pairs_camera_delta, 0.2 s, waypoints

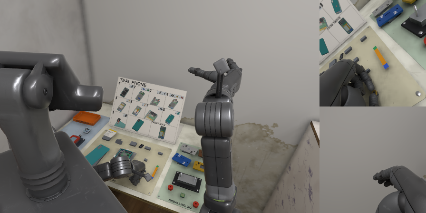R 146 -111 600, -32 -52 79, 95 -22 24, 96, tips 15 -12 123, 21 106 124, 4 106 125, -13 107 122, -28 104 102. L -96 335 968, -4 83 56, -38 50 -78, 0, tips 18 -36 106, 19 -57 108, 6 -44 70, -10 -40 61, -21 -39 55. Base. Camera 814, 5 -84 -54

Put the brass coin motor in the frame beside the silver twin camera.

R: thumb thumb_x=+0 thumb_y=+0 thumb_z=+0 index index_x=+0 index_y=+0 index_z=+0 ring ring_x=+0 ring_y=+0 ring_z=+0 | L: position x=+0 y=+0 z=+0 grip=+1 thumb thumb_x=+0 thumb_y=-2 thumb_z=-1 index index_x=+0 index_y=+2 index_z=-1 middle middle_x=+0 middle_y=+0 middle_z=-3 ring ring_x=+0 ring_y=-1 ring_z=-2 little little_x=+0 little_y=-1 little_z=-2 | base forward=+0 left=+0 turn_left=+0.0
